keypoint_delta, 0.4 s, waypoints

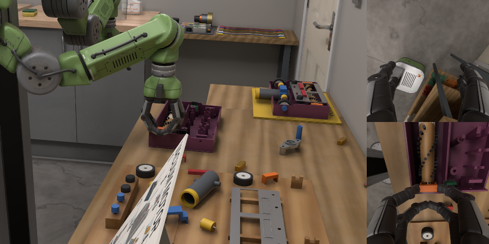R -36 472 1203, 0 100 0, 99 0 -14, 28, tips 19 -21 146, 18 24 146, -18 5 140, -18 -5 141. L -262 467 1822, 0 100 0, 95 0 31, 126, tips 18 74 147, 18 -74 147, -18 -74 147, -18 74 147. Base. Camera 524, 1 35 94, 100 -4 0

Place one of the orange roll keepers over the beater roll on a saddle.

R500501500496500500505500499t500497500i500502501m500502501r500497501 L500500500500500500500500500 B500500500
